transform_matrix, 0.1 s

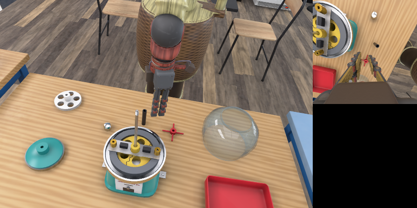R 557 57 877, 1 1 -100, -90 -43 -1, 24. Base. Camera 1051 135 1422, -68 -11 -73, -26 96 9
matrix: 0.428 -0.904 0.013 0.557 -0.904 -0.428 0.007 0.057 -0.001 -0.015 -1.000 0.877; gripper: 0.024
base: 0.000 0.000 0.000

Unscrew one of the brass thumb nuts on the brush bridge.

matrix: 0.607 -0.795 0.011 0.596 -0.795 -0.607 0.000 0.013 0.007 -0.009 -1.000 0.911
